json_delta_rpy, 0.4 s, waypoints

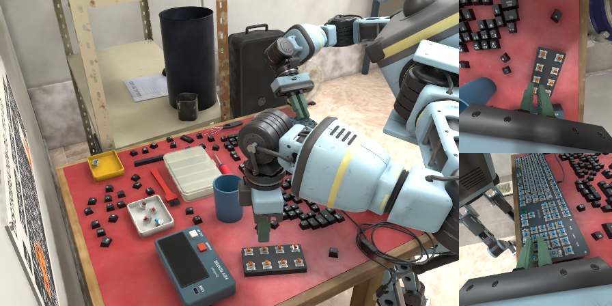R 402 51 789, -58 45 -68, 57 82 5, 10. L 293 573 811, 0 0 -100, -53 85 0, 10. Base. Camera 70 1089 1346, 41 -73 -54, -88 -48 -2

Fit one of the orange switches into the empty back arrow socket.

{"right": {"position": {"x": -0.2, "y": -0.9, "z": -9.9}, "rotation": {"roll": -0.9, "pitch": -0.5, "yaw": 0.0}}, "left": {"position": {"x": -2.7, "y": -0.1, "z": -34.5}, "rotation": {"roll": -0.3, "pitch": 0.2, "yaw": 1.2}}, "base": {"forward": -0.2, "left": -0.1, "turn_left": 0.0}}
